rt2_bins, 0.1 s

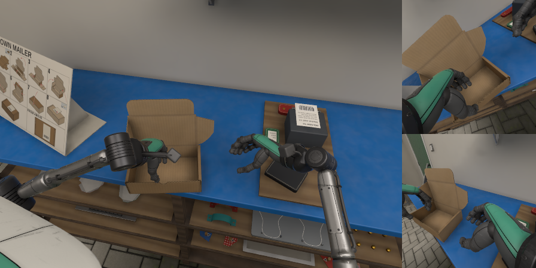R 563 -229 920, -17 66 -73, 90 41 15, 46, tips 15 17 124, 21 77 125, 4 77 125, -13 78 121, -27 80 109. L 499 -19 908, -3 -9 -100, -100 -6 3, 49, tips 15 -15 124, 21 -79 125, 4 -79 125, -13 -80 121, -27 -82 109. Base. Camera 117 -210 1513, 65 13 -74, 19 -98 0

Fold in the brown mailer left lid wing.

0 135 129 128 134 134 116 135 128 128 128 128 128 128 128 128 128 128 128 128 128 128 128 135 122 123 134 129 128 123 128 128 128 128 128 128 128 128 128 128 128 128 128 128 128 128 128 128
